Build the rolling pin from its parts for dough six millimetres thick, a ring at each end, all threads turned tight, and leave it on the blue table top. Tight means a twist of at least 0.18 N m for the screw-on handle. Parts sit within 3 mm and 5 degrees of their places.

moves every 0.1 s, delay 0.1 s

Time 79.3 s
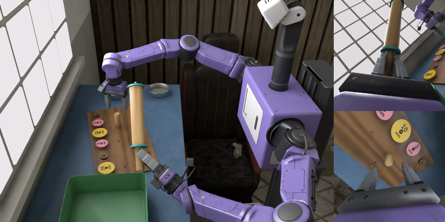C535 R447707553500600499404500527068e525648585 L480679451425455549495577563026e580668375

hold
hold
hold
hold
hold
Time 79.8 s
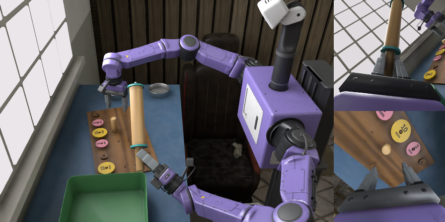C535 R447707553500600499404500528068e525648585 L480679451425455549495577563026e580668375

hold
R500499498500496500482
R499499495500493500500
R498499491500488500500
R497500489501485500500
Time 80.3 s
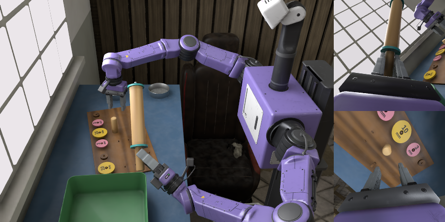C535 R447707553500600499403500524050e524648585 L480679451425455549495577563026e580668375

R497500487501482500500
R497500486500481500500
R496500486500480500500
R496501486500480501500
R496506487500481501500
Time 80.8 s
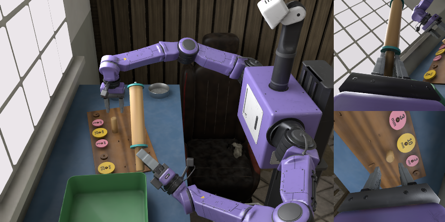C535 R445707547501600500400501498050e523649579 L480679451425455549495577563026e580668375

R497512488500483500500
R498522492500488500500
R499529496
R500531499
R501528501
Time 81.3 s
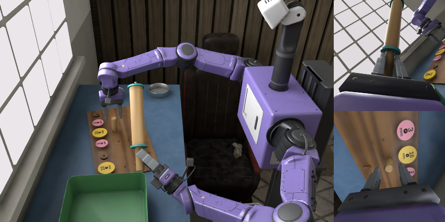C535 R444713542500600500403500475050e521653575 L480679451425455549495577563026e580668375

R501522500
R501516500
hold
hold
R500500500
